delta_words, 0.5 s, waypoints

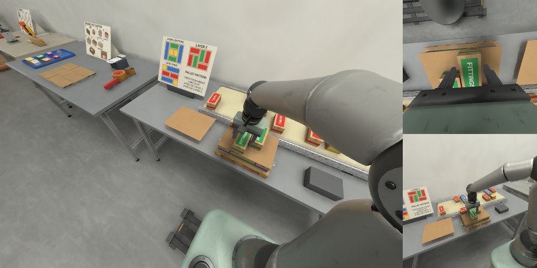R 177 459 346, 0 100 0, -86 0 51, 65. Base. Camera 550, 0 77 63, 100 0 0

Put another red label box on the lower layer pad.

R right 34 up 22 away 88 tipaway 7 ccw 1 tipright 4 open 3 B499500500
